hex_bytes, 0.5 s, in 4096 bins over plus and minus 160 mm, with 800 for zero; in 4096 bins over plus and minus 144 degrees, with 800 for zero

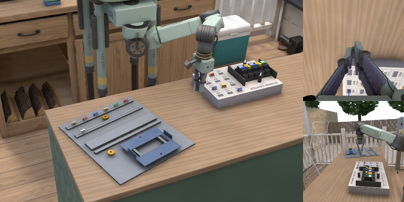R 222 1030 1612, -1 100 0, -45 0 89, 4. Base. Camera 2005, 1 56 83, 100 -2 0

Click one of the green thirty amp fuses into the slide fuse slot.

38377C8DC7FD7FA825FFF800800800
